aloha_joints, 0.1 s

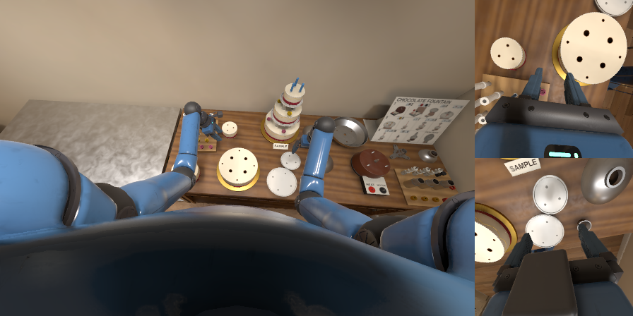R joints 11 15 93 0 -108 -11, 515 -299 218, 0 0 -100, 0 -100 0, 94. L joints 5 21 78 26 -98 95, 574 162 211, 5 -44 -90, -99 -11 0, 44. Torso joints 818. Base. Camera 92 8 962, 42 5 -90, 11 -99 0
[0.089, 0.369, 1.366, 0.460, -1.708, 1.660, 0.47, 0.192, 0.260, 1.618, 0.002, -1.877, -0.192, 1.00, 0.818, 0.000, 0.000, 0.000]

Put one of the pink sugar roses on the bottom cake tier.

[0.073, 0.358, 1.394, 0.454, -1.714, 1.679, 0.47, 0.212, 0.255, 1.622, 0.009, -1.876, -0.209, 1.00, 0.818, 0.016, 0.040, 0.025]
